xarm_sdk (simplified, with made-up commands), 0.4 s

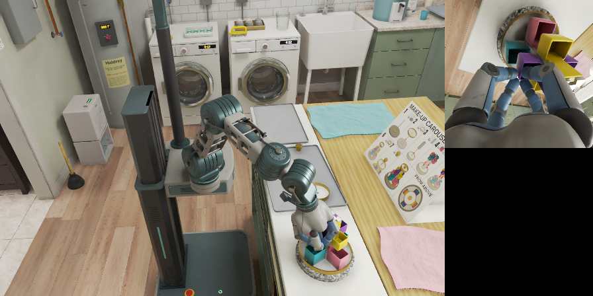R 402 -480 138, 30 -1 -95, 94 -16 30, 12, tips 0 -15 156, 17 0 157, 0 15 157, -11 0 157. Base. Camera 147 -1126 961, -1 81 -59, 100 -3 -5
arm.set_servo_cartesian([401.9, -480.0, 138.4, 162.6, -2.0, 80.9])
arm.set_gripper_position(62)
arm.move_thumb(0.0, -15.4, 156.4)
arm.move_index(17.0, 0.0, 157.1)
arm.move_middle(0.0, 15.4, 157.0)
arm.move_ring(-11.2, 0.0, 156.6)
base.move(0.0, 0.0, 0.0)

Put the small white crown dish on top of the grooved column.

arm.set_servo_cartesian([402.2, -480.1, 138.3, 162.6, -2.0, 81.0])
arm.set_gripper_position(96)
arm.move_thumb(0.0, -18.0, 156.4)
arm.move_index(19.0, 0.0, 157.1)
arm.move_middle(0.0, 18.4, 156.9)
arm.move_ring(-18.8, 0.0, 156.6)
